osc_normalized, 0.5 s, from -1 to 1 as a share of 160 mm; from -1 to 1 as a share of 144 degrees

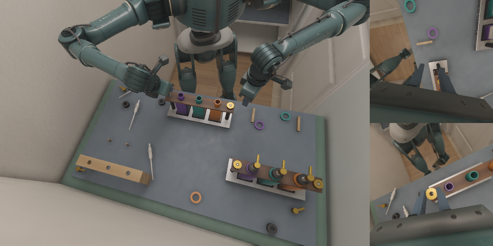R 335 -233 197, -40 30 -87, 60 80 0, 25. L 440 59 179, 0 1 -100, 68 -73 0, 36. Base. Camera 756 -176 783, -40 -2 -91, 16 98 -9

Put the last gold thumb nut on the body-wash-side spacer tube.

[0.005, 0.000, -0.117, 0.000, 0.000, 0.000, 0.64, 0.000, 0.000, 0.000, 0.000, 0.000, 0.000, 0.35, 0.000, 0.000, 0.000]
